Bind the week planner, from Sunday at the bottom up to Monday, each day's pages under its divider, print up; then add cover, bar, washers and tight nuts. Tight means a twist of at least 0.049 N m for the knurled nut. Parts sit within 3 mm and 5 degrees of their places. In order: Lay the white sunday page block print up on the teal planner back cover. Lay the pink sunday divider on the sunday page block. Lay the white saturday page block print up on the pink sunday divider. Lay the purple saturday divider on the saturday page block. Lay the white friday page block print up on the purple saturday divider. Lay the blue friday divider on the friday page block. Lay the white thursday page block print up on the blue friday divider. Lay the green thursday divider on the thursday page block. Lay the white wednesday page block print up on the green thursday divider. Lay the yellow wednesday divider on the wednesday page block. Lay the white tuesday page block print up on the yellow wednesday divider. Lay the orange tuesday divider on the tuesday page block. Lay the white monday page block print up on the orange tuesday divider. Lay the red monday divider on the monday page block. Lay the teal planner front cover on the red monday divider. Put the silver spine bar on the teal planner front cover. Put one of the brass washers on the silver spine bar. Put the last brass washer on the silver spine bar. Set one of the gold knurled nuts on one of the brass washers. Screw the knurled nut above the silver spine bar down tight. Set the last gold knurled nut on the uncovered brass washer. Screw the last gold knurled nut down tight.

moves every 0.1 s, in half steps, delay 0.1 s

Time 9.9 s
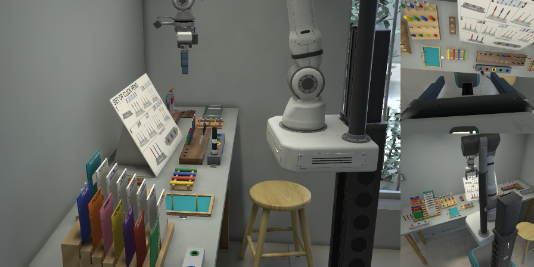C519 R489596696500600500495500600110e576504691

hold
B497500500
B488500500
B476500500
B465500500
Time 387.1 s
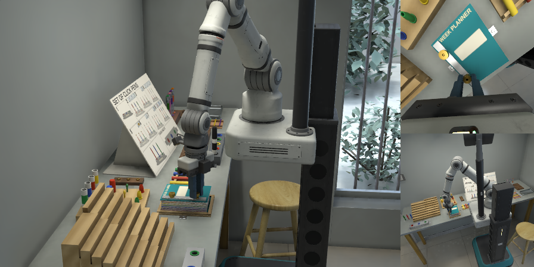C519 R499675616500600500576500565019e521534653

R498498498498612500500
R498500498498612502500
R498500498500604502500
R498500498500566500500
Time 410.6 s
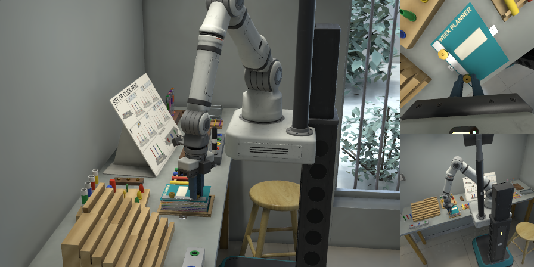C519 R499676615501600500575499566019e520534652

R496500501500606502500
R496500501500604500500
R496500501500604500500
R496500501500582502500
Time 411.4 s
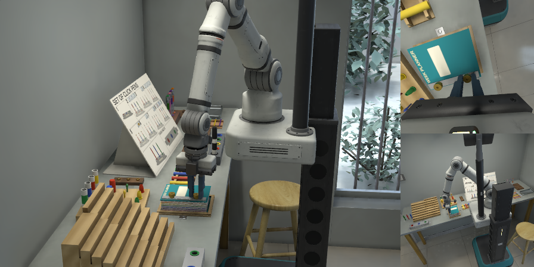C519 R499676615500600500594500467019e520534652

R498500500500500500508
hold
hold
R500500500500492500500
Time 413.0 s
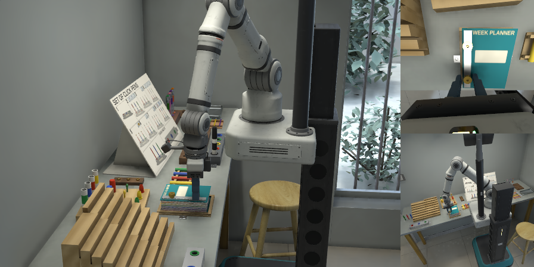C519 R498676615500600500494500600027e520534652

R500500500500394500500
R500498500500394500500
R500498500500396500500
R500500500500396500500
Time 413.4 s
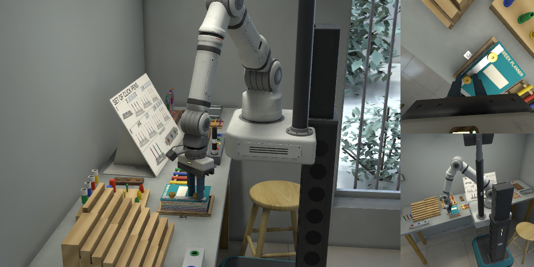C519 R498676615500600500425500566027e520534652

R500500502500396500500
R500500500500394500500
R500500500500394500500
R500500500500396500500
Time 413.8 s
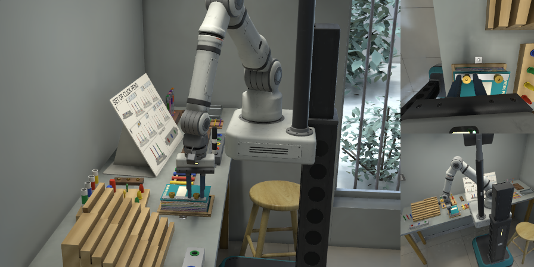C519 R498676615500600500400500495027e520534652

R500500500500396500500
R500500500500394500500
R500500500500394502500
R500498500500396502500
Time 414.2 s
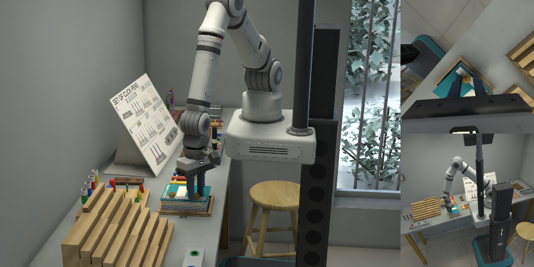C519 R498676615500600500433500426027e520534652

R500498500500396500500
R500500500500394500500
R500500500500394500500
R500500502500396500500
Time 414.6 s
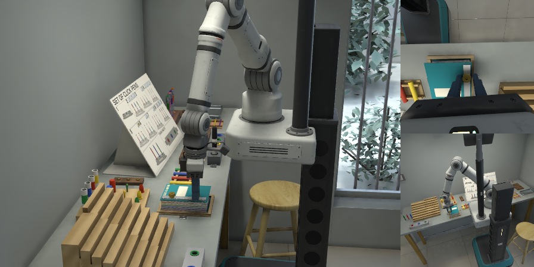C519 R498676615500600500505500400027e521534652

R500500500500396500500
R500500500500402500500
R500500500500438500500
R500500500500478500500
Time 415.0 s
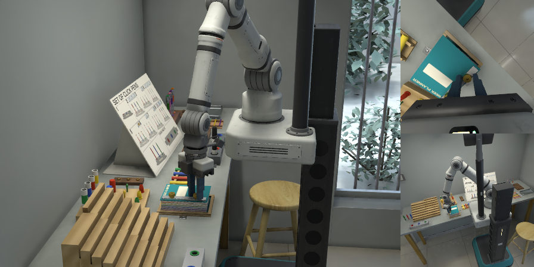C519 R498676615500600500569500428027e521534652

hold
R500498500500500500474
hold
hold
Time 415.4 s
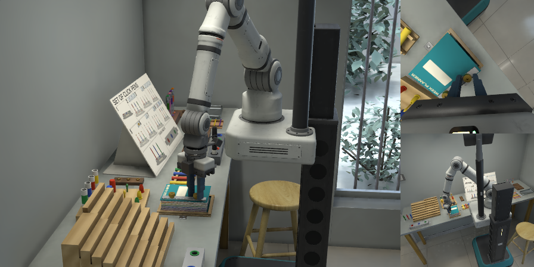C519 R498676615500600500572500431027e521534652

hold
hold
hold
R498500500500508500500
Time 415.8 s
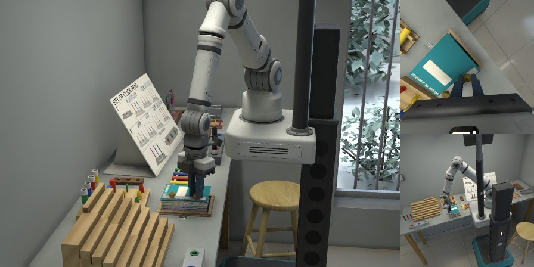C519 R499676615500600500572500431019e521534652

R498500500500544500500
R500500500500584500500
R500500500500604500500
R500500500500606500500
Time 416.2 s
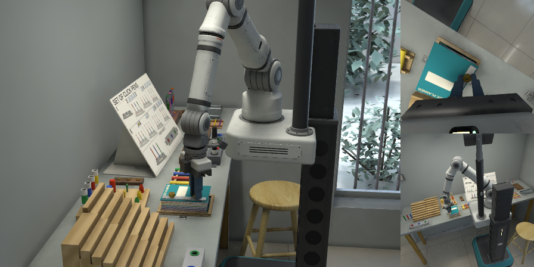C519 R498676616500600500538500408019e521534652

R500500500500606500500
R500502500500608500500
R500500498500608500500
R500500498498608500500
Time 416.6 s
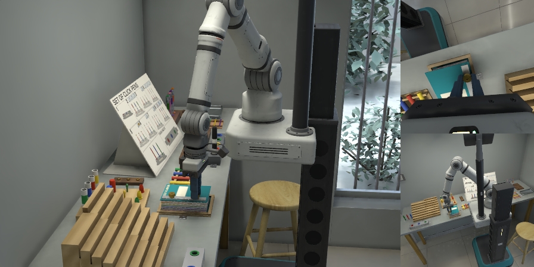C519 R498676616500600500461500408019e520534652

R500500498498608500500
R499500496500608500500
R499500496500608500500
R497500497498606500500
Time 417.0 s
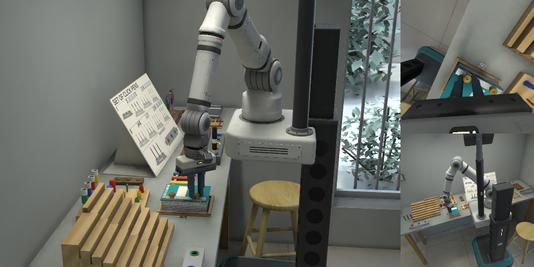C519 R499676616500600501407501464019e520534652

R497500497498606500500
R497500497500608500500
R497500497500608500500
R497500497498608502500
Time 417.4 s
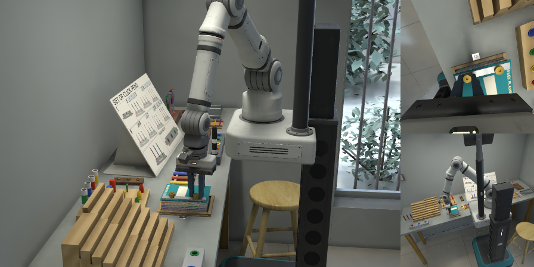C519 R499676616501600501409500540019e520534652

R495500497498608502500
R495500497498608500500
R496500499500608500500
R496500499500610500500
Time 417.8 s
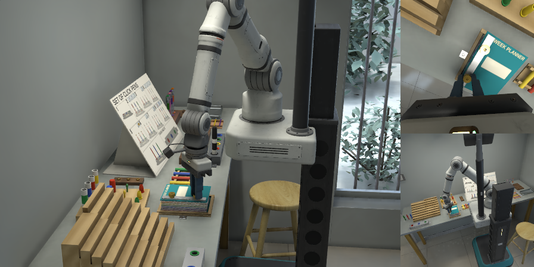C519 R499676616500600500465500594019e521534652

R496502499500610502500
R496502499498608502500
R496500499498608502500
R496500499500608500500
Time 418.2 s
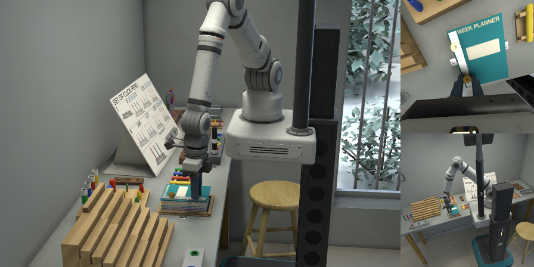C519 R499676616500600500542500591019e521534652

R498502498500608500500
R500500498498608500500
R499500496498608502500
R497500497500606500500
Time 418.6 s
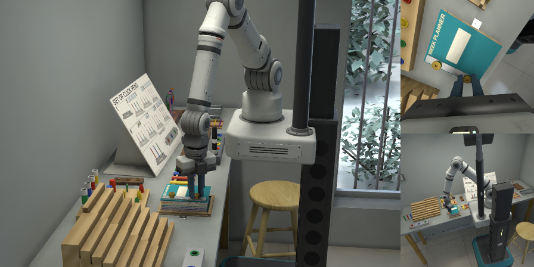C519 R499676616500600500594500534019e520534652

R498500498500588500500
R496500499500562502500
R498500498498538502500
R498500498498524500500
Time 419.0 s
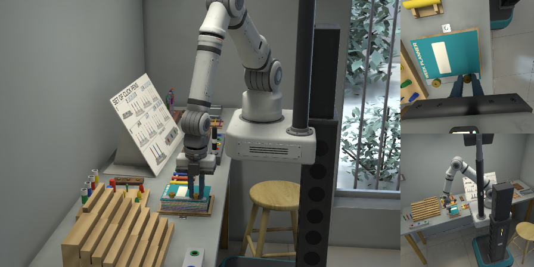C519 R499676616500600501598500478019e520534652

hold
hold
R498500498500500502510
R498500498500500502507
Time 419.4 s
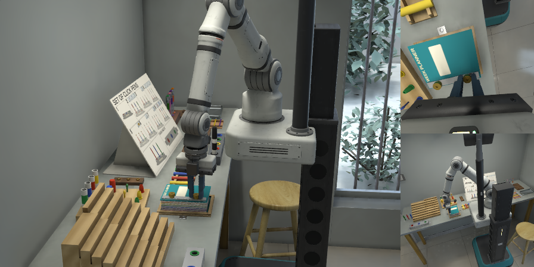C519 R499676616500600500596500472019e520534652

R498500500
R500500502500500500500
R500500500500492500500
R500500500500454500500
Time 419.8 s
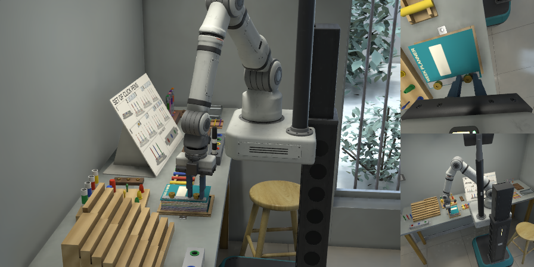C519 R499676616500600500596500472026e521534652

R500500500500414500500
R500498500500394500500
R500498500500390500500
R500500500500390500500
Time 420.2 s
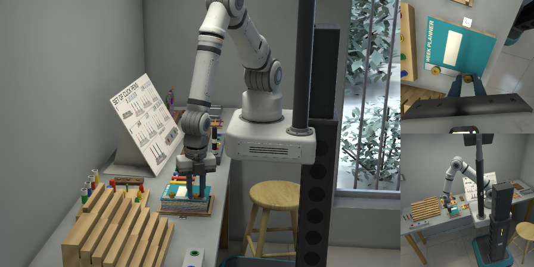C519 R499676615500600500594500534026e521534652

R500500500500390500500
R500500500500388500500
R500500500500388500500
R500500500502390500500
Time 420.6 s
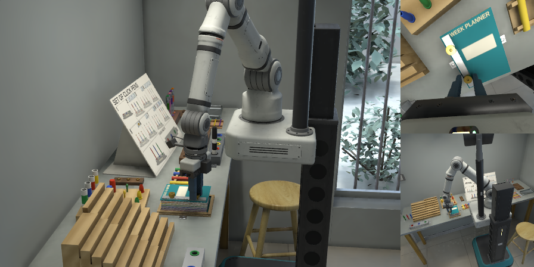C519 R499676615500600500539500592026e520534652

R500500500502390500500
R500500500500390500500
R500500502500390500500
R500500500500388500500
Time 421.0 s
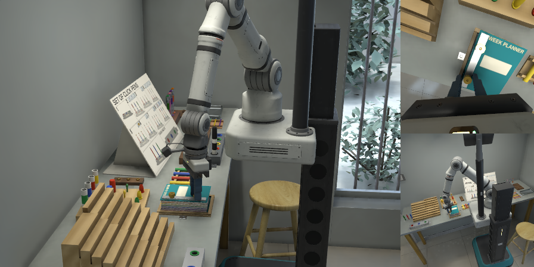C519 R498676615500600500460500592026e520534652

R500500500500396500500
R500500500500436500500
R500498500500476500500
R500498500
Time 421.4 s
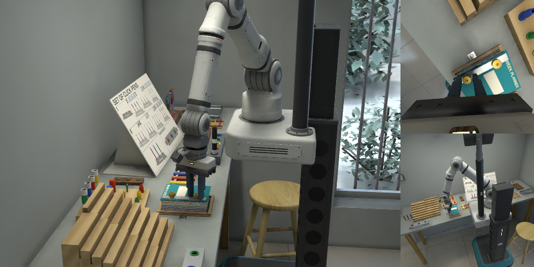C519 R498676616500600500415500553026e520534652

R500500500500500500474
hold
hold
hold
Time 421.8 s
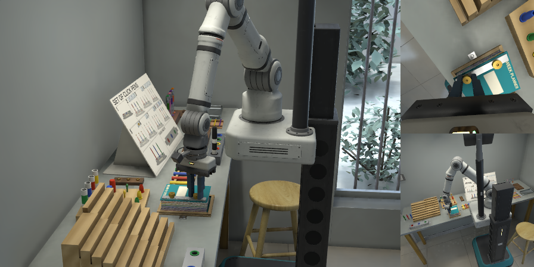C519 R499676615500600500415500552019e520534652

hold
hold
R498500500500508500500
R498500500500542500500
R498500502500580500500
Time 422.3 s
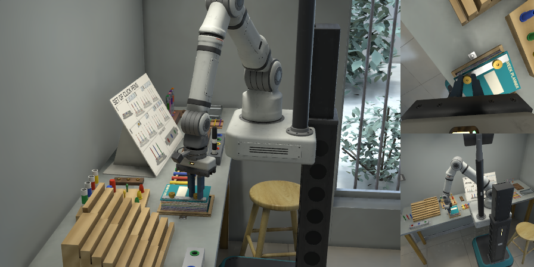C519 R499676615500600500416500554019e520534652

R498500502500600500500
R500500500500602500500
R500498500500602500500
R500498500500602500500
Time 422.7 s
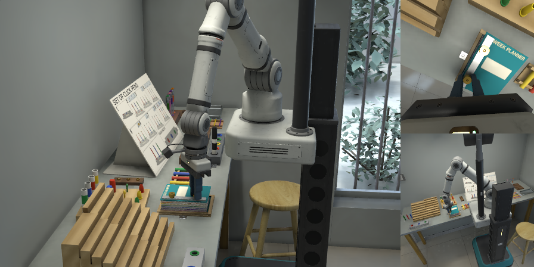C519 R499676616500600500465500594019e520534652

R500500498500602500500
R500500498500598500500
R500500498498584500500
R499500496498562500500
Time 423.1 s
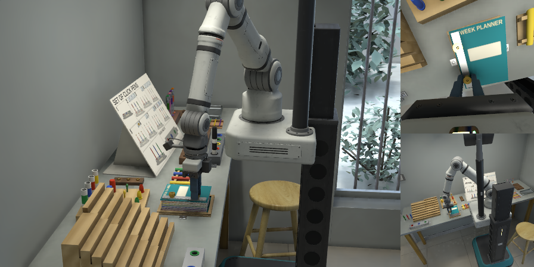C519 R499676616500600501538499593019e520534652

R499498496498538500500
R499498496500522500500
R499498496500512500500
hold
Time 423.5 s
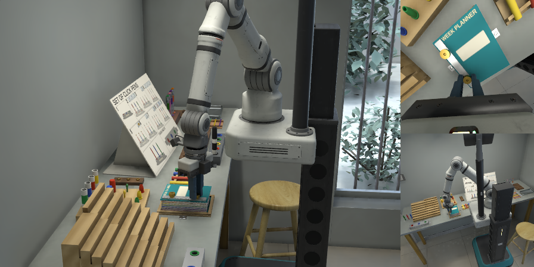C519 R499676616501600501565499576019e520534652

hold
R499498496498538502500
R499498496498576502500
R497500497498590500500
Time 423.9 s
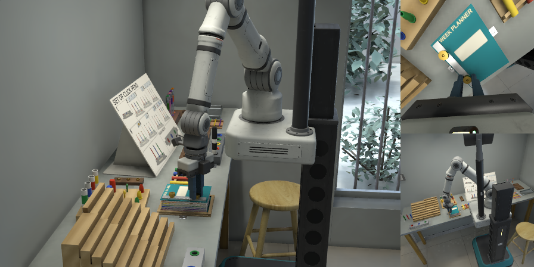C519 R499676616500600501574499568019e520534652

R497500497498588500500
R497500497498576500500
R497498497500558500500
R496498499500538500500
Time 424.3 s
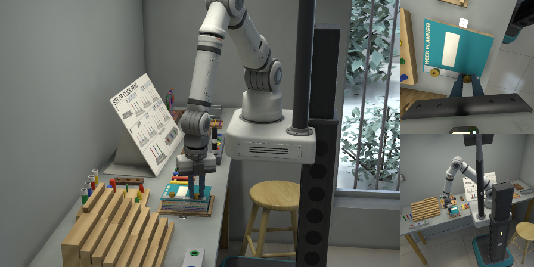C519 R499676616500600500599500512019e520534652

R496500499500522502500
R496500499498510502500
hold
hold
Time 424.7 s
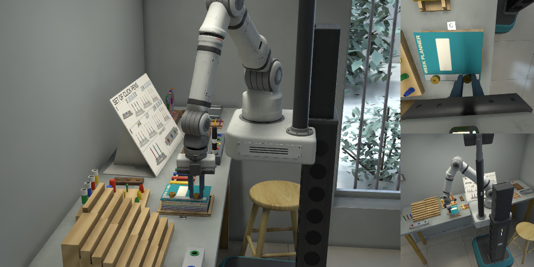C519 R499676616500600500600500493019e520534652

R498500498500514500500
R498500498500526500500
R496500499500522502500
hold
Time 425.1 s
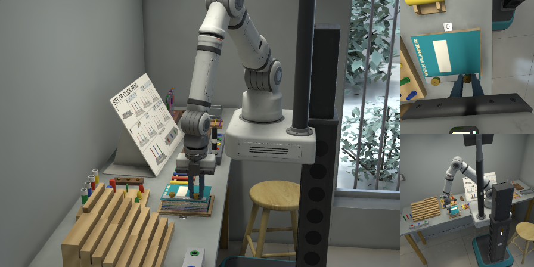C519 R499676616501600500599499484019e520534652

hold
hold
R498500498500500500510
hold
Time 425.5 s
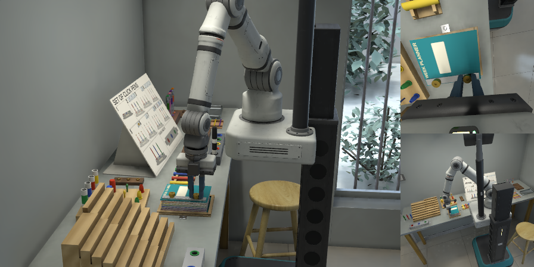C519 R499676616500600500598500480019e520534652

hold
R498500500
hold
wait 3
R500488500
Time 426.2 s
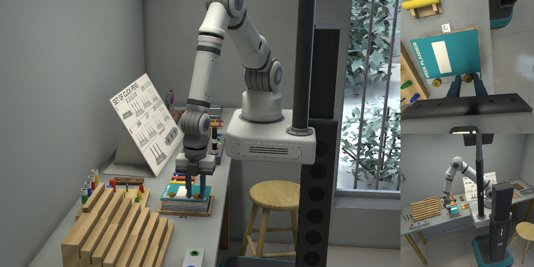C519 R498676616500600500598500480029e520534652

R500474500
R504454501
R511438502
R525422500
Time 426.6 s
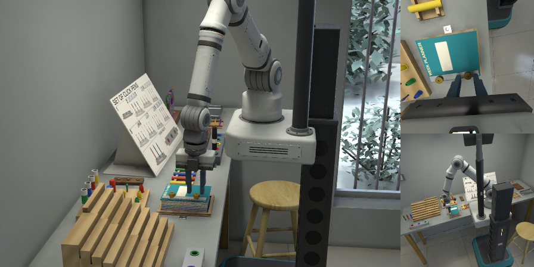C519 R499671616500600500598500480029e522531655

R542416503
R548420503500500500500
R544430502
R531450503
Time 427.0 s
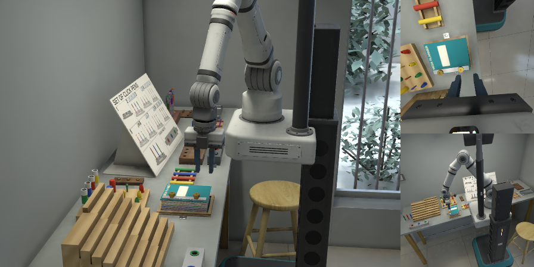C519 R506654616500600500598500480029e532520665

R519470502
R508486500
hold
hold
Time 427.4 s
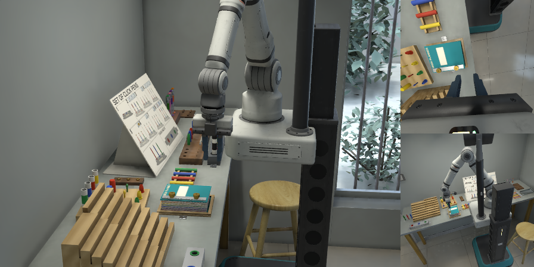C519 R511646616500600500598500480029e537515670

hold
hold
hold
hold
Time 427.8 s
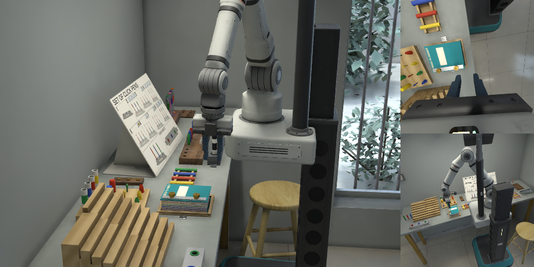C519 R511646616500600500598500480029e537516670

hold
hold
hold
hold
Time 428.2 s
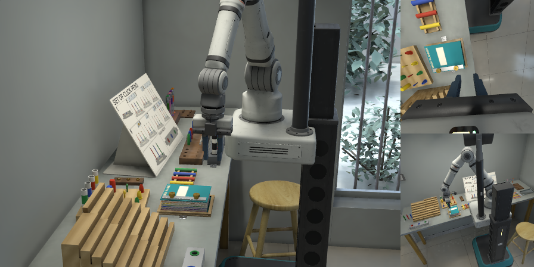C519 R511646616500600500598500480029e537516670

done
